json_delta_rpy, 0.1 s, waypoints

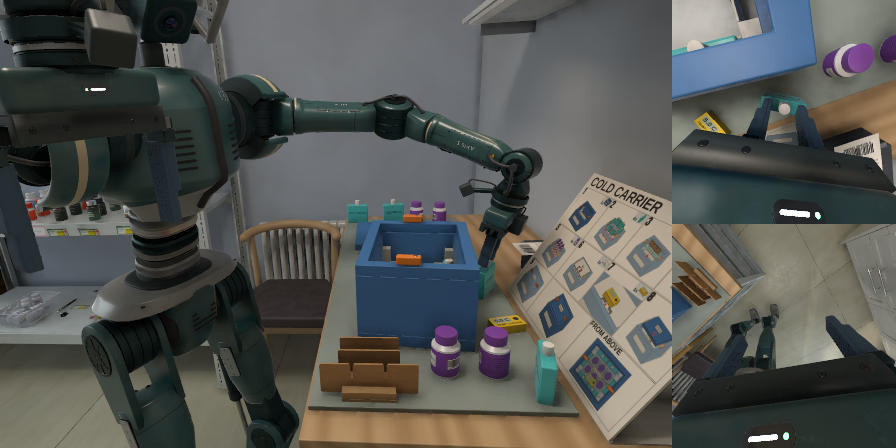R 354 -325 349, 0 0 -100, 0 -100 0, 110. L 545 348 94, -25 4 -97, 14 99 0, 34. Base. Camera 676 -506 445, -48 82 -31, 87 49 -5

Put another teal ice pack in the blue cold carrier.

{"right": {"position": {"x": -0.3, "y": 0.1, "z": 0.2}}, "left": {"position": {"x": 0.0, "y": 0.0, "z": -8.0}, "rotation": {"roll": 0.1, "pitch": -0.1, "yaw": 0.0}, "grip": 0.00}, "base": {"forward": -0.2, "left": 0.1, "turn_left": 0.0}}
